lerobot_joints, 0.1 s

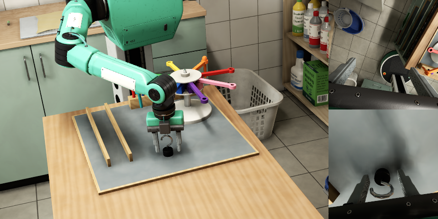R joints 88 26 -100 58 -84 81 60, 758 -235 895, -3 2 -100, 49 87 1, 58. L joints 131 52 -109 91 -65 104 -142, 568 348 1238, 0 0 -100, 0 -100 0, 110. Torso joints 625. Base. Camera 2109 -819 1794, -81 35 -46, 44 89 -9
{"right_j1.pos": 88.0, "right_j2.pos": 26.5, "right_j3.pos": -99.9, "right_j4.pos": 57.6, "right_j5.pos": -83.7, "right_j6.pos": 80.5, "right_j7.pos": 60.1, "right_grip.pos": 52, "left_j1.pos": 131.2, "left_j2.pos": 52.1, "left_j3.pos": -108.7, "left_j4.pos": 91.3, "left_j5.pos": -65.1, "left_j6.pos": 103.8, "left_j7.pos": -141.8, "left_grip.pos": 100, "t1.pos": 625.1, "forward.pos": 0.0, "left.pos": 0.0, "turn_left.pos": 0.0}

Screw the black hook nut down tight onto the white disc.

{"right_j1.pos": 88.1, "right_j2.pos": 27.2, "right_j3.pos": -99.9, "right_j4.pos": 59.9, "right_j5.pos": -86.2, "right_j6.pos": 79.4, "right_j7.pos": 38.9, "right_grip.pos": 52, "left_j1.pos": 131.2, "left_j2.pos": 52.0, "left_j3.pos": -108.7, "left_j4.pos": 91.2, "left_j5.pos": -65.1, "left_j6.pos": 103.8, "left_j7.pos": -141.8, "left_grip.pos": 100, "t1.pos": 625.0, "forward.pos": 0.0, "left.pos": 0.0, "turn_left.pos": 0.0}
